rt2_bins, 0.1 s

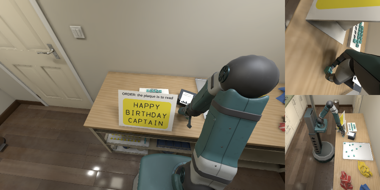R 451 -91 23, 12 -60 -79, 62 67 -41, 7, tips 15 31 124, 15 61 125, 6 45 62. Base. Camera 17 182 747, 63 7 -77, 12 -99 0

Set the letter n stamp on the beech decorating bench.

0 128 128 128 128 128 128 242 127 123 129 127 133 129 128 128 128 128 128 128
